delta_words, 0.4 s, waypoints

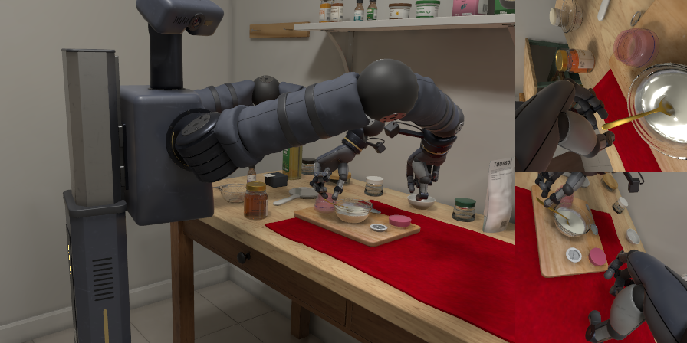R 372 323 1123, 0 100 0, 5 0 100, 34, tips 16 13 110, 15 81 110, 6 44 74, -10 40 66, -22 39 60. L 195 370 1289, -18 84 -52, 76 -21 -61, 15, tips 15 -27 124, 21 -59 120, 5 -55 106, -10 -40 66, -21 -39 60. Base. Camera 1230, 0 23 97, 100 -2 0

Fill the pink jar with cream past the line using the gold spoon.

R left 1 up 1 away 1 close 1t500500500i500500500m500500500r499500500l500500500 L right 1 down 2 away 9 tipnear 8 ccw 5 tipright 12 open 4t500500500i500493505m499497508r500500499l500500500
